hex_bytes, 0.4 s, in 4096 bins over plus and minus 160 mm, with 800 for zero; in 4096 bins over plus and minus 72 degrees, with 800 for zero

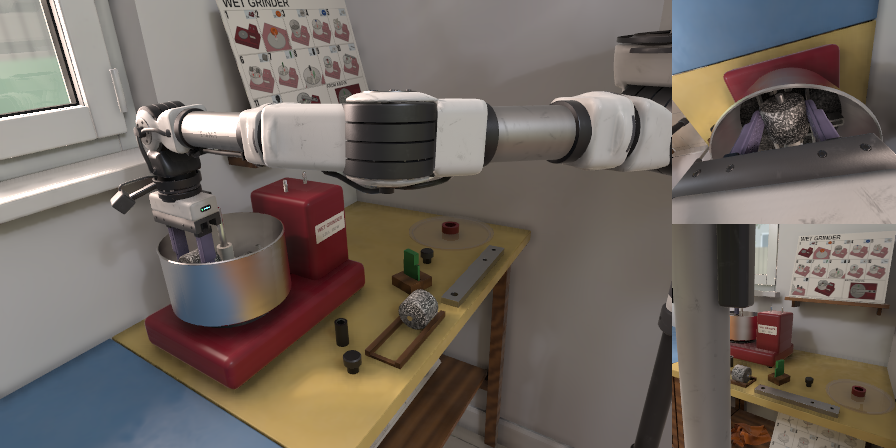R -255 321 652, 0 100 0, -80 0 61, 58. Base. Camera 498, -3 38 92, 100 8 0

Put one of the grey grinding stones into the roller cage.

7FC8018CF80A80B80097C800800800
